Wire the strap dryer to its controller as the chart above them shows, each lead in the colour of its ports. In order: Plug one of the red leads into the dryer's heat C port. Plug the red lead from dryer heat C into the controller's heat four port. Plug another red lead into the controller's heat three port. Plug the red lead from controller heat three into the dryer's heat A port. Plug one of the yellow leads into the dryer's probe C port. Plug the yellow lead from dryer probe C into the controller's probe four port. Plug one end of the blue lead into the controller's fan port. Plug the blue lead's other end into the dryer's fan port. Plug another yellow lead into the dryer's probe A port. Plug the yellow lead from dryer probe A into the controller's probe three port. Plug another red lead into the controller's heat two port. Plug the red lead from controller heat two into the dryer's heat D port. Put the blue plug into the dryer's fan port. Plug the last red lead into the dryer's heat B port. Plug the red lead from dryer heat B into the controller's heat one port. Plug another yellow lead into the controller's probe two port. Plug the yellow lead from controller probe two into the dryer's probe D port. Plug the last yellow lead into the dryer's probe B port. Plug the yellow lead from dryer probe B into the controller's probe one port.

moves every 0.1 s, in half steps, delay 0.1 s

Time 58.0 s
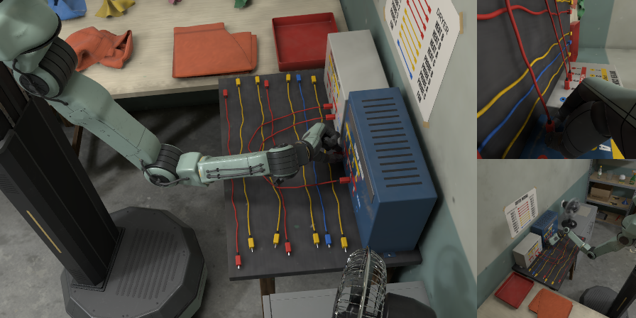C553 R551789474580560505495500600002t521542648i521572650m509554575r486552567e429774457

R500502500t500497500i499503500
R500502500499498502500t500497500
R496500500500498504500
R491498499500500504500t500498500m500499505r500498504
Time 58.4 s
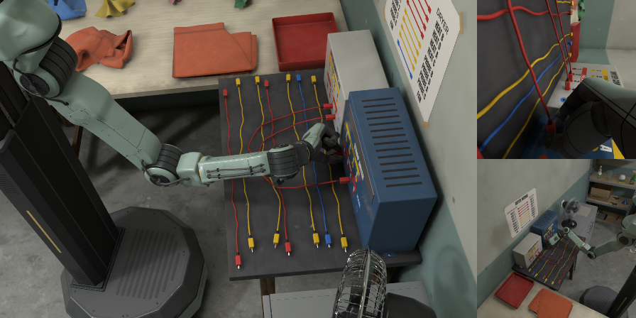C553 R550789474579562505494500600007t521539648i521575650m509554575r486552567e429773457

R491500499500500504500t499499500r500499506
R493500500500498504500t499499500m499499509r500499506
Rm499500506r500499506
R498500499499500502500m500501505r500499505
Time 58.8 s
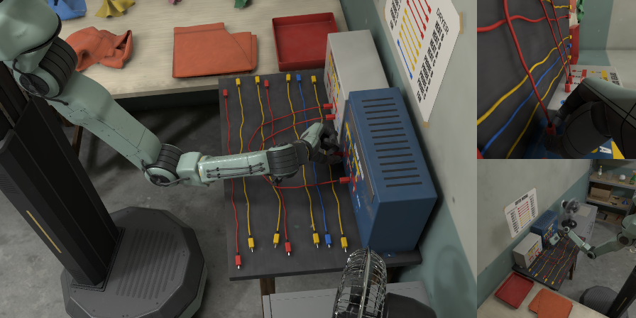C553 R549789474577564505493500600007t520538648i521575650m508553584r486550574e430773457

Rm500500503r500498505
Rm500500503
hold
Rt499499500m500500502
Rt499500500i500498500m500499502
R499500502t500504500i501495500
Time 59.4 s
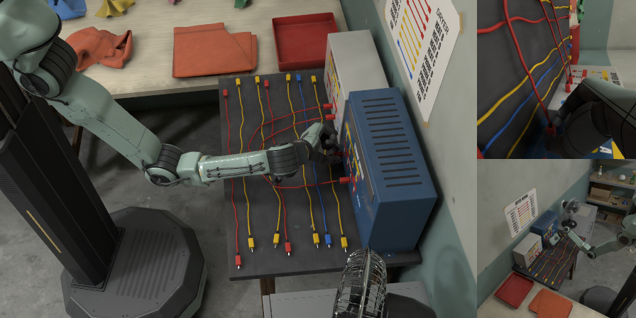C553 R549789474577564505493500600008t519537648i521575650m508553588r486548579e430773457

R497500501m500500501
Ri501495500
Rt500503500i500499500
R500500500t500502500i500496499
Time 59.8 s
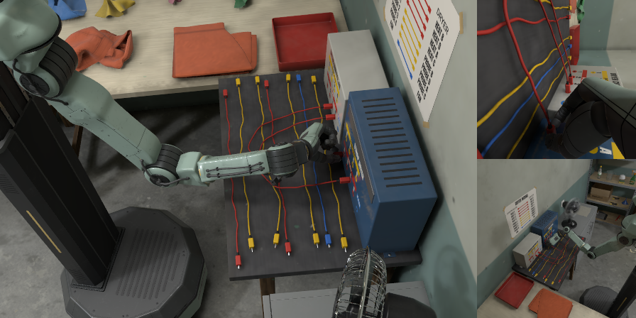C553 R548789474577564505493500600003t520541649i522571651m508553589r486548579e429773457

Rt500509497i501490496m500500497r500501498
R502500501t502515495i503483494m500500496r500500496
Rt502516494i503483493
R502500501t502516494i503484494m500500496r500500497
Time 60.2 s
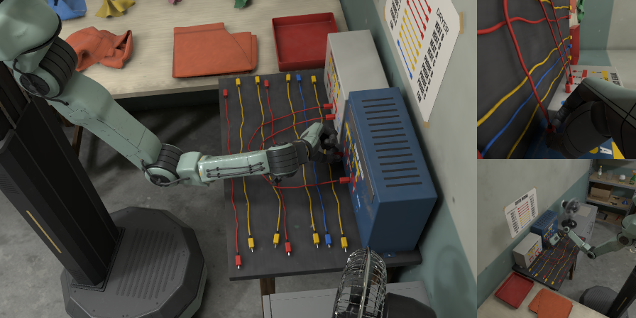C553 R549789474577564505493500600000t520542648i522569650m508553586r486548576e429773457

Rt501516495m500500496r500500497
R503500499m500500496r500501497
R504500500m500500496r500501497
Rm500500496r500501497
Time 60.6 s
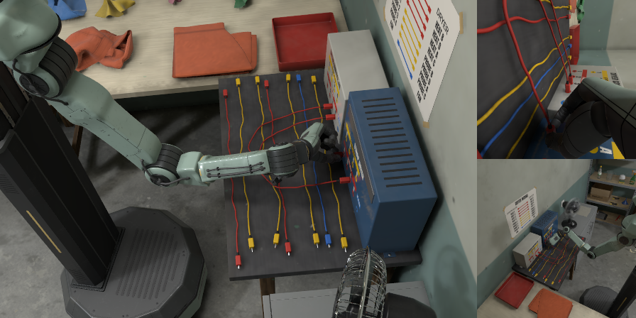C553 R549789474577564505493500600000t520542648i522569650m508553581r486549572e430773457

hold
Rm500500497r500501497
hold
Rt502520493i503481493m500501498r500501498
R506500501t503526490i504475490r500501499
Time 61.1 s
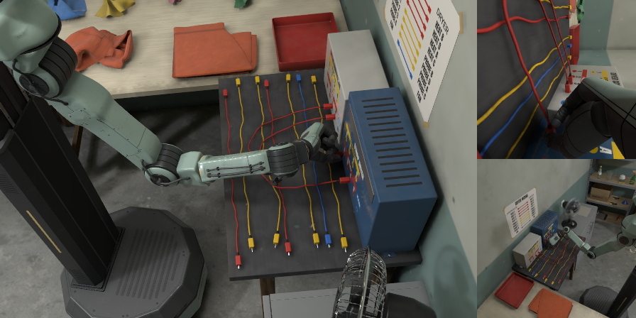C553 R549789474577564505493500600000t520542648i522569650m508553577r486551568e430773457

R508502502t503527489i504474489r500501499
R508502502
R511502502
hold
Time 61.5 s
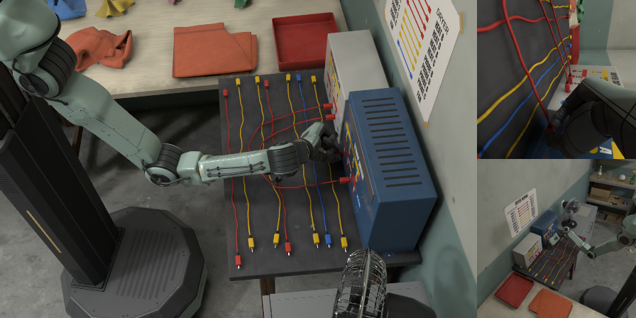C553 R549789474577564505493500600000t520543648i523569650m508554576r486552568e430773457

hold
hold
R511500502501500503500
R513500501500500504500
R513500501
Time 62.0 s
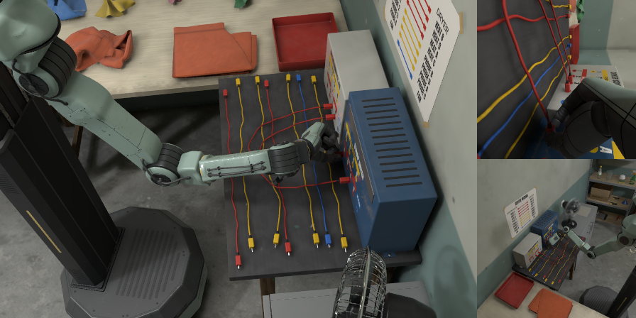C553 R550789474576565505493500600000t520543648i523569650m508554576r486552568e432772457

hold
R512502503
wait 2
R509502501t501513496i501486495
R507502500t499500500i500499500
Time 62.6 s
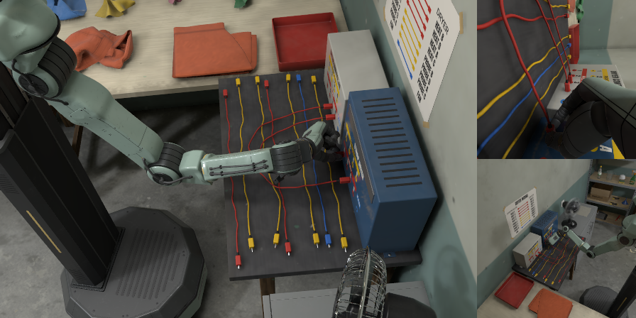C553 R550789474575566505493500600000t521543648i523569650m508554576r486552568e432772457

R504502500t500499500i500501500
R503502499
Rt500500499i500501500
R497496501
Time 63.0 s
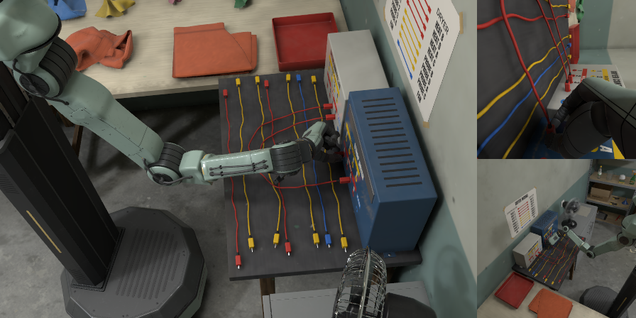C553 R550789474575566505493500600003t520540648i523571650m508554576r486552568e432772457

R490484501t500498500i500502500
R486472503499502502500i500502499
R483466509500512507500t501498500
R482466515500522512500t500499500i499502500m500499506r500498505
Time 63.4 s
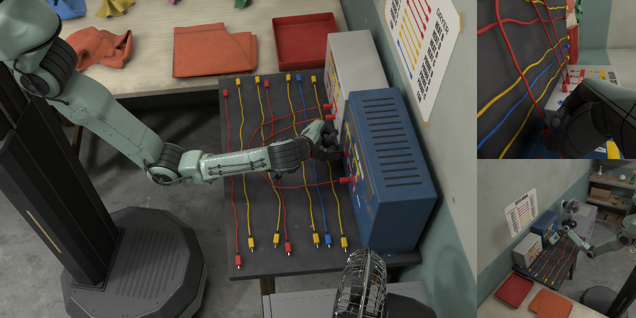C553 R548785475575567503495501600006t520539648i523573650m508554576r486552568e431773458

R478468524501528514500t500499501m500498509r500499506
R475472534501530517500t499499501i498502501m500498509r500499506
R473480540503532518500m500498505r500499506
R475486546504532516500m500500503r500499506
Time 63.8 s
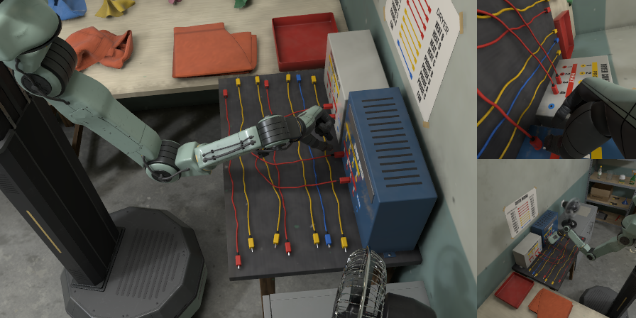C553 R542779480565575489517500599007t520537649i521575650m508552585r486550574e429774464

R473490552504532516500m500500503r500499505
R471494555506532518500
R471496560507532516500m500501502
R471498564508532514500
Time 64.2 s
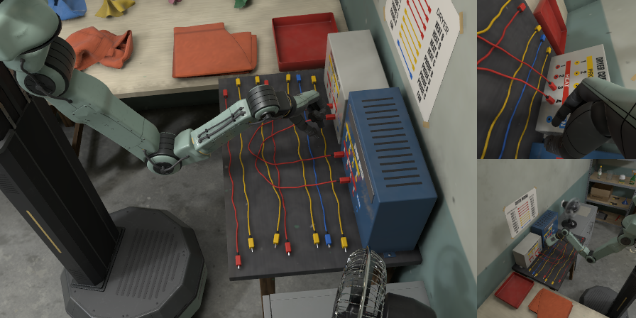C553 R535777491550583477541500591008t520537649i521576651m508551588r486549580e427775472

R471498567510532515500
R471498567510532515500
R471496567511532513500
R470496566511532513500
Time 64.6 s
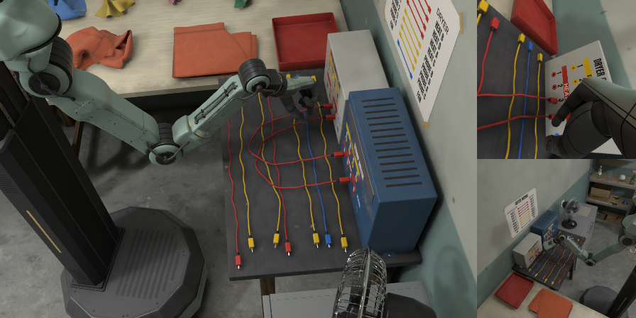C553 R529777504536589473560500580008t520537649i521576651m508552589r486549580e426775478

R470494566512532512500
R471492567514530511500
R473492563514530511500
R474492559514532511500
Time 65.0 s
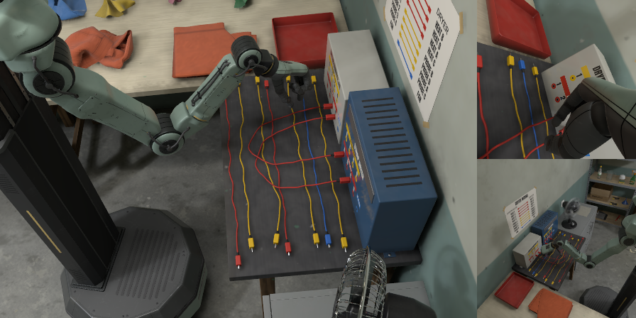C553 R522776519521594475578500563008t520537649i521576651m508552589r486549580e426774487

R476490556515532509500
R478490552516532508500
R482490545516532508500
R483492539515532507500
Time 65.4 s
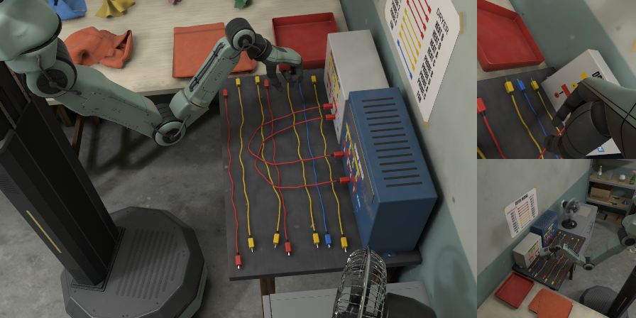C553 R515774533507598484592500538008t520537649i521576651m508552589r486549580e427771496

R487494534516530505500
R492498528517530503500
R499500518515526502500
R501502510511520502500
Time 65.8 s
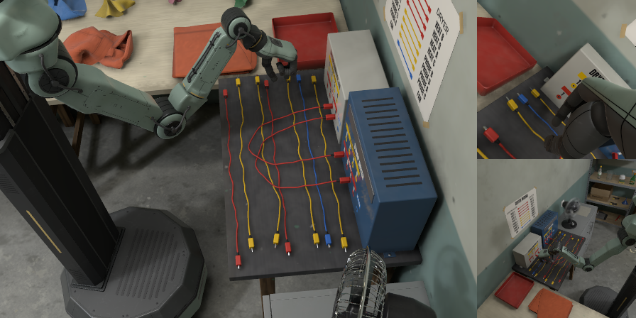C553 R512773541501600495599500515008t520537649i521576651m508552589r486549580e426770499

R501506505506512501500
R502508504504506500500
hold
hold
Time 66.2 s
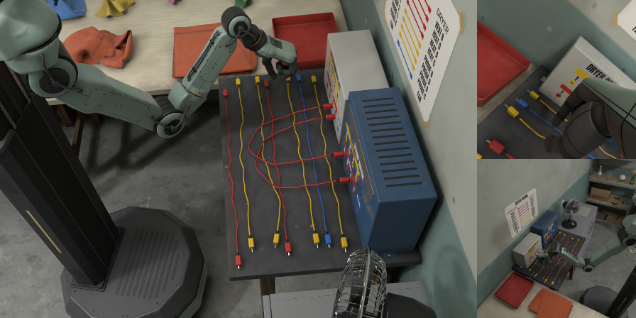C553 R513774542500600500600500507008t520537649i521576651m508552589r486549580e426770499

hold
Rt505502500i500503500m499500502
Rt533516496i498530500m499501517r500499508
Rt555537482i501562491m496535554r499508537
Rt554556463i507581473m496597552r495556563
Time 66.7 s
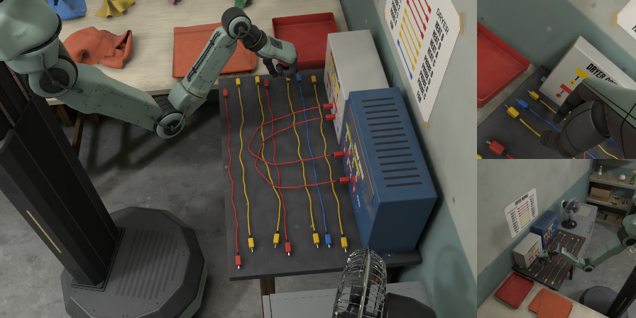C553 R513774542500600500600500507010t552551645i519605651m507555613r486547592e426771499

Rt525565450i510563469m496621517r492617533
Rt497553456i511535475m501592483r493609504
Rt490530474i508513488r495564479
Rt494510492i505502498m502508494r499515490
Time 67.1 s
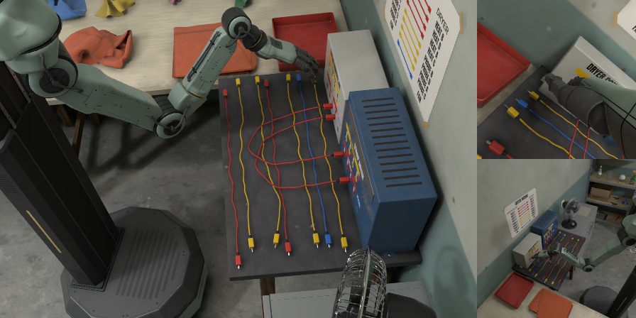C553 R513774542500600500600500507034t576619591i532669619m505676630r478664626e426771499

Rt498495507i504491509m501477514r501491506
Rt490486517i504482516m501410518r504436520
Rt478480520i503468523m501376473r507387488
Rt467480516i502476516m501404432r507397442
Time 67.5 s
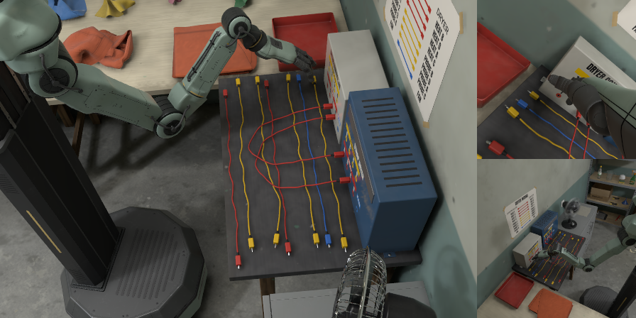C553 R513774542500600500600500507008t572610603i537657631m506617651r481626643e426771499

Rt474487504i500484509r504444433
Rt490490501i500491504r501489460
Rt499496500m500500492r501500489
Rt500497500m500500497r500501493
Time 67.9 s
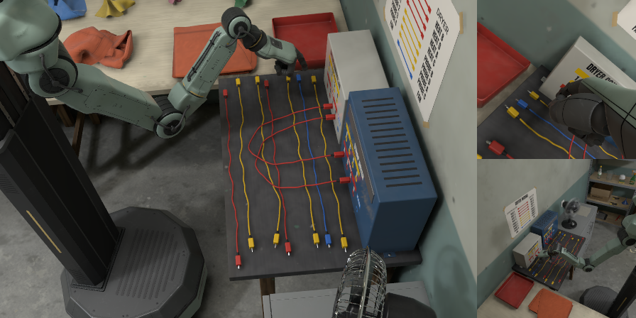C553 R513774542500600500600500507000t542595614i537633645m507548579r487544577e426771499

R507508500r500502494
R519520500
R531536502
R543552502
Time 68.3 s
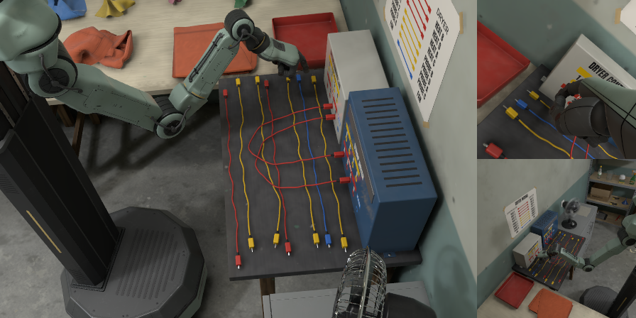C553 R517779542500600500600500507000t541593613i537632645m507548577r487546571e427770499

R546556502
R538548502
R528536500
R519524500
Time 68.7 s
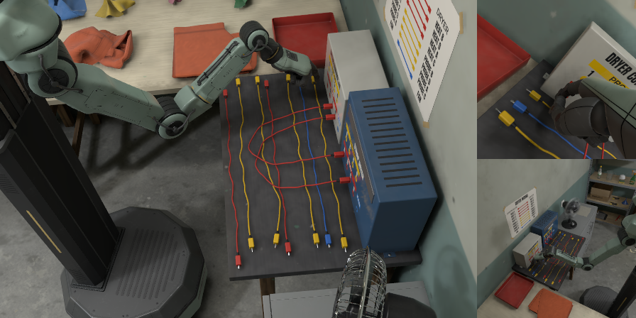C553 R525790543499600500600501507000t541593613i537632645m507548577r487546571e428769498

R510512499
R503504499
hold
hold
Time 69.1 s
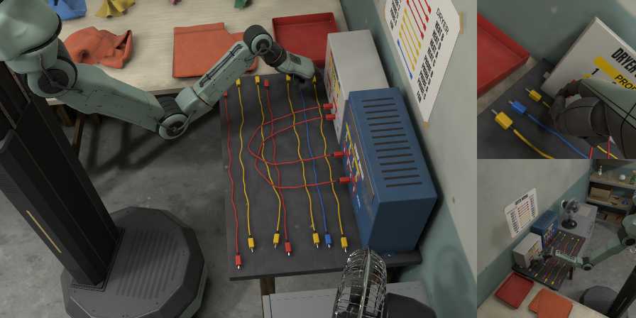C553 R527791543500600500600500507000t541593613i537632645m507548577r487546571e429770497

R494510499500502500500
R489518498
R493520500
R502518501
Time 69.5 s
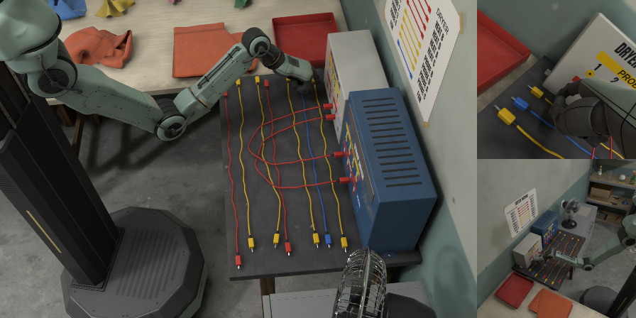C553 R525794543500600500600500506000t541593613i537632645m507548577r487546571e427771497

R503518499
R501514498
R498510499
hold
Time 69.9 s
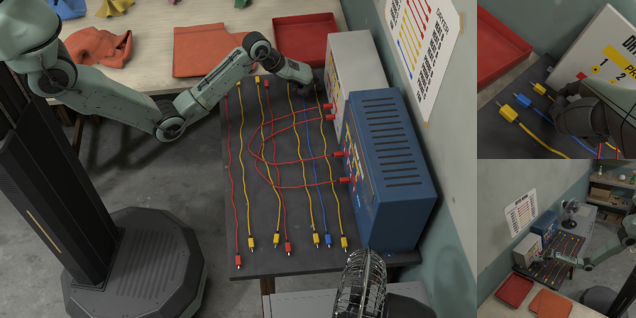C553 R525797542500600500600500506000t541593613i537632645m507548577r487546571e426771496

R493502500
R487500499
R482500499
R479498499
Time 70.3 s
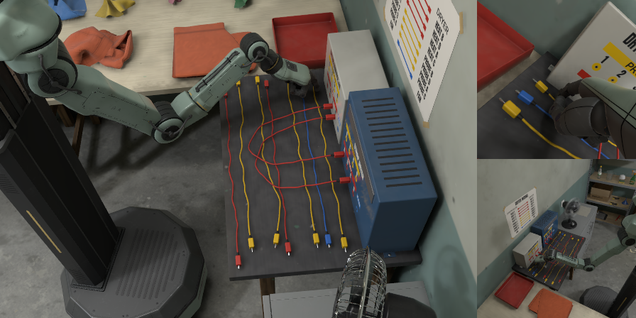C553 R523798542500600500600500506000t541593613i537632645m507548577r487546571e425772496

R479500499
R482502499
R487500499
R493498500
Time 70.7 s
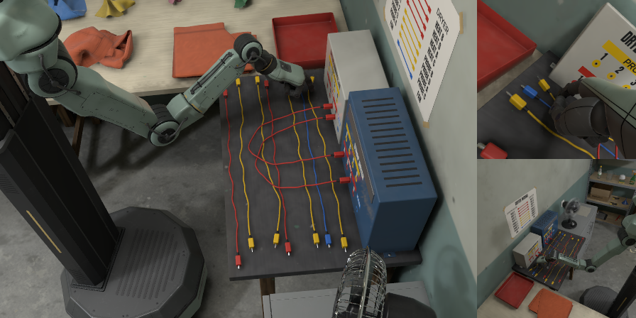C553 R519798542500600500600500506000t541593613i537632645m507548577r487546571e421775495

R497490501
R500478500
R500458500
R498448499
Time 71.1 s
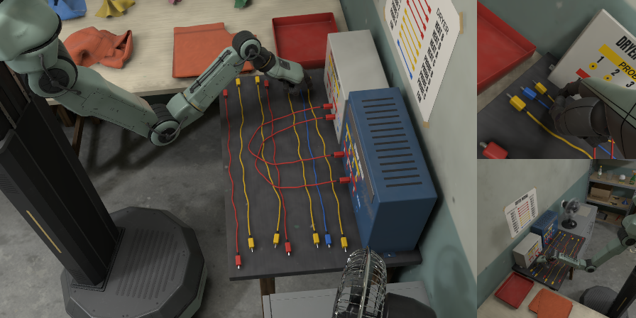C553 R519794542500600500600500506000t541593613i537632645m507548577r487546571e422774495

R500464500
hold
R500500500
hold
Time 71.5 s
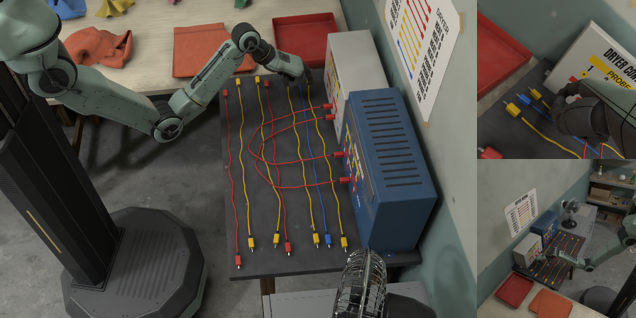C553 R518788542500600500600500506000t541593613i537632645m507548577r487546571e424772497

hold
Rt500493509i497499500
Rt496467528i491497502m501501504r500500501
Rt489434537i487495503m501501506r500501504
Rt481409525i489495503m501503510r500501506
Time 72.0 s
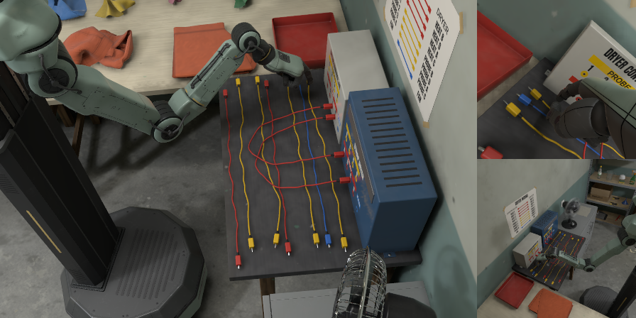C553 R518788542500600500600500506007t538563640i529630647m507549581r486546572e424772497

Rt483432510i491495502m501502507r500501506
Rt488455496m500503506r500502505
Ri497499500
hold
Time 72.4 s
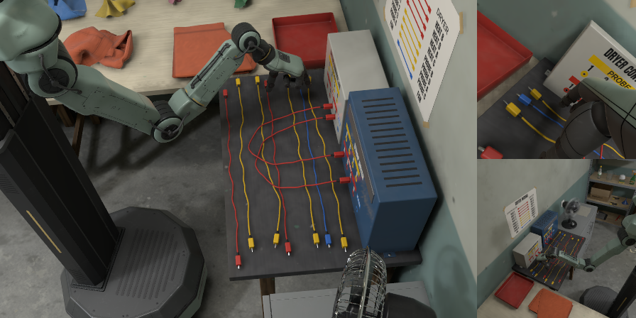C553 R518788542500600500600500506079t521491649i520625648m508552589r487548579e424772497

Rt499501500i499497501
R501496487t499506501i499491502
R502490466498500499500t500509501i500489501
R505486442494498499500t500511500i500489500
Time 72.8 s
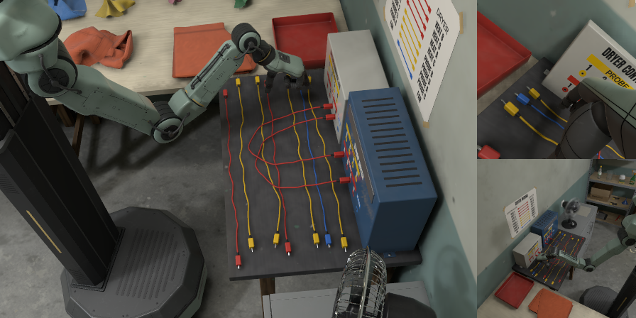C553 R519787539500600500600500506071t519494649i519616650m508552589r486548580e424773495

R509484419484496500500t500511500i500491500
R512486407477496500500t500511500i500491500
R513488405478496498500t500511500i500490500
R515490406478496498500t500511500i500489500
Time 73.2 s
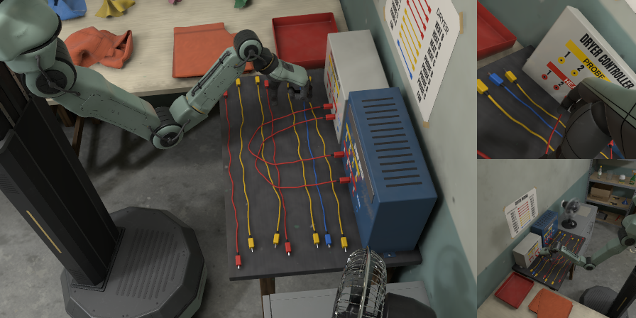C553 R521784519502599486600500510051t520508649i519604650m508552589r486548580e425774490

R516490404479496499500t500511500i500489500
R517492403480496498500t500510500i500489500
R517494403480496498500t500510500i500489500
R517494405482496499500t500509500i500489500
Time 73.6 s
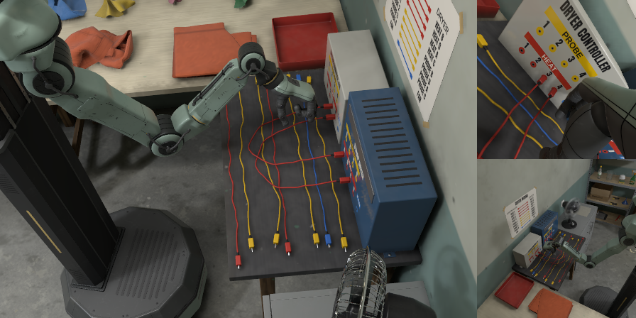C553 R525782496504596471599500513032t520521649i520591650m508552589r486548580e426775483

R517496405482496499500t500509500i501489500
R517498405483498497500t500509500i501489500
R518498404483498497500t500510500i500495500
R518498404481496496500t500503500i500495500
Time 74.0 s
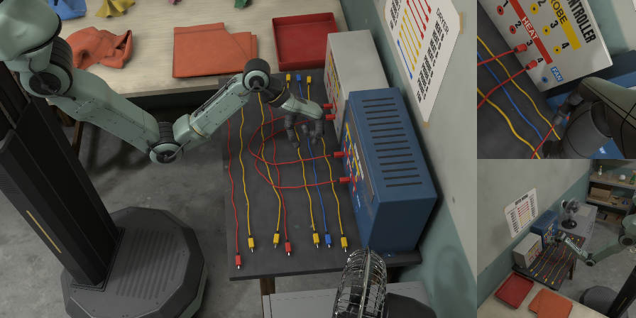C553 R529781474506591460599500515015t519532649i521579650m508552589r486548580e427775477

R519500406481496496500t500504500
R519502406483496497500t500502499i500496499
R520504405483496497500t501513497i502488497m500500498r500500498
R520506405481496496500t500502500i500499500m500500501r500500501
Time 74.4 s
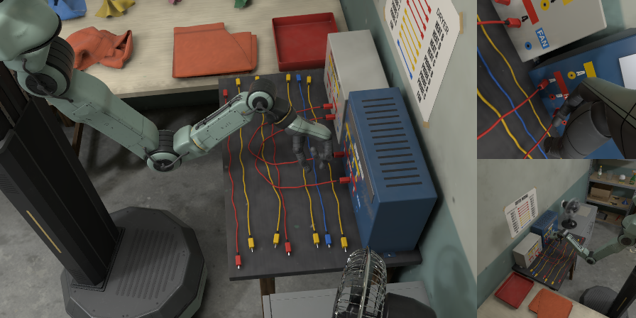C553 R534781453510585448598500519007t520537648i521573649m508552589r486548579e427776470

R520506405481496496500t501505499i501495499m500500499r500500499
R522508406480496495500t501511496i502489496m500500497r500501497
R524510407478496494500t499497501i499504501m500500501r500500501
R524516407478496494500t499494502m500500502r500500502
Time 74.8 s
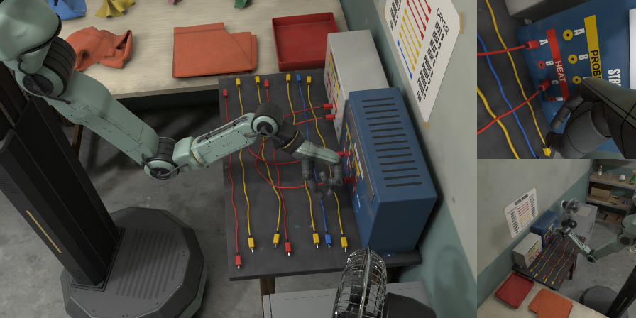C553 R539783431514576437598500522000t520546646i523565647m508552587r486549577e427776463

R527520409475494494500i498511503
R527522420478494494500
R523522439484496495500
R519518460490498497500
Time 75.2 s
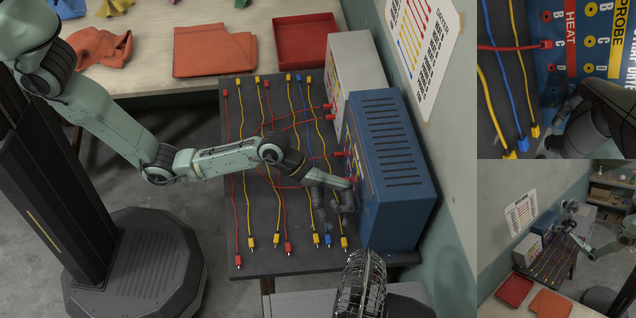C553 R545787412518565426597501525008t519537649i521575650m508553590r486549580e427775458

R514516480
R509512494
hold
hold
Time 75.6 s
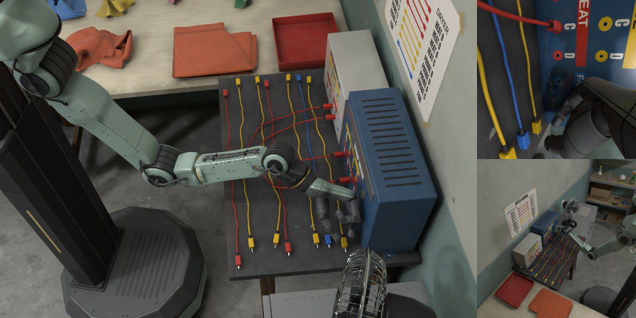C553 R547789409519564425597500525008t519537649i521575650m508553590r486549580e427775458

hold
R500500500
hold
R501502498
R502504489
R505510480
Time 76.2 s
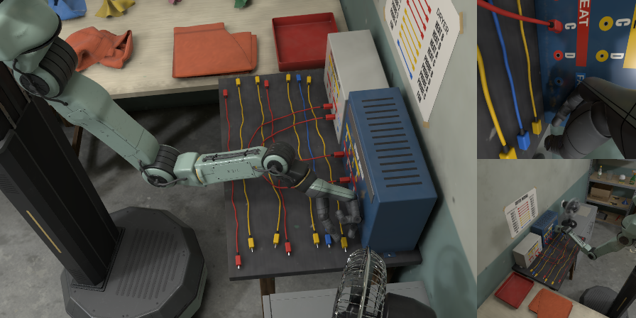C553 R548790409519564425597500525008t519537649i521575650m508553590r486549580e427775457

R506522475503502499500
R504528474
R503526483
R502520497
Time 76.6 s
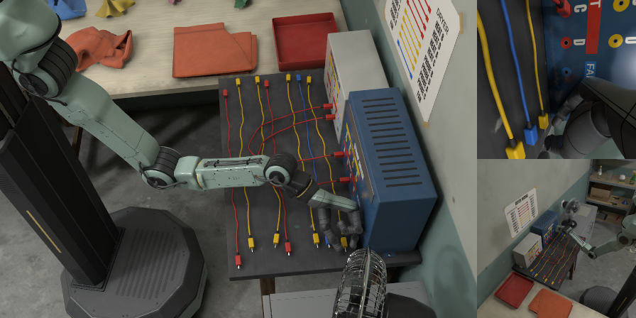C553 R548795404519565426597499524007t519537649i521575650m508552589r486549580e428774455

R501514510
R501506517
R500502523
R501500526
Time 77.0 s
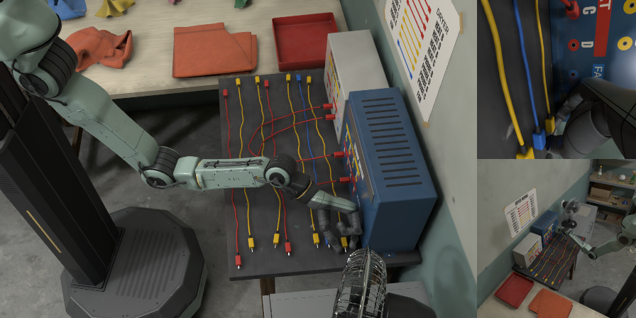C553 R548797407519565426597499524007t519537649i521575650m508552589r486549580e427775457

R502502520
R503504511m500501501
R501506505
hold
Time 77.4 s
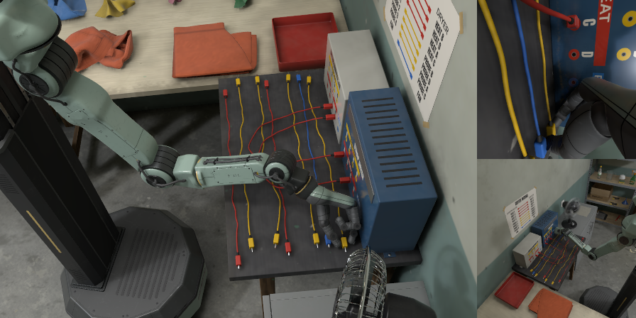C553 R548797409519565426597499524007t519537649i521575650m508552589r486549580e426775458

Rm500502501
R502504504
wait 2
Rt500502500i500498500m500501501
Rt500505500i500495500m500500501
R502506504
Rt500505500i501494500
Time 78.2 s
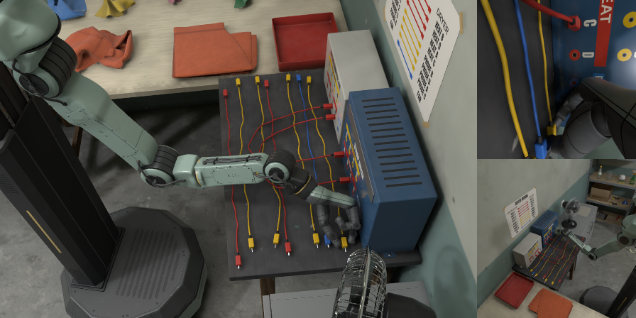C553 R548797409519564426597499524004t519540649i521574651m508552589r486549580e426775458

Rt500505500i501493500
Rt501500500i501494499
Rt501506498i502491497m500501500r500500499
Rt502513495i503485494m500500497r500500496
